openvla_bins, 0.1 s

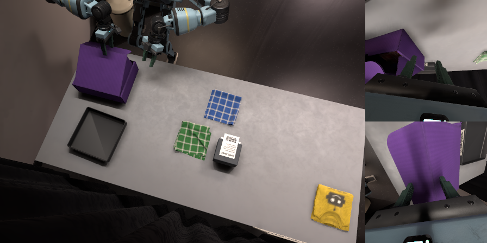R -392 -382 1353, -7 65 75, -26 72 -65, 67. L -184 -319 1366, -32 71 63, 70 63 -35, 48. Base. Camera 2142, -4 -30 -95

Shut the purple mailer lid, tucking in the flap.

128 128 128 128 128 128 154 127 131 126 132 136 136 121 128 128 128
